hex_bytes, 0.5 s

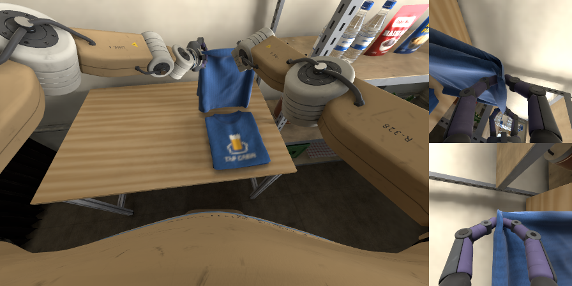R 173 301 659, 34 32 88, 3 94 -35, 2, tips 0 -11 144, 0 7 144. L -37 298 625, 29 32 90, -4 -94 35, 2, tips 0 11 144, 0 -8 143. Base. Head 0 57. Camera 645, 0 84 54, 100 0 0

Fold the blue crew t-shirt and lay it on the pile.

8808BD726745808785FFF8008008008008008007997487288C77FD7A3FFF800800800800800800800800800800800
